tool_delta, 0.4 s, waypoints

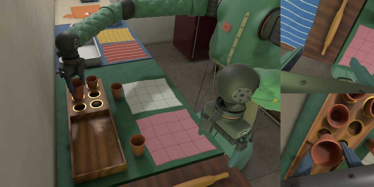R -279 555 775, 1 100 0, 46 0 89, 61. L 210 475 384, 0 100 0, -45 0 90, 110. Base. Camera 709, 0 61 79, 100 0 0

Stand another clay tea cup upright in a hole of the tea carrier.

R500489540501500500492 L500501499500500500500
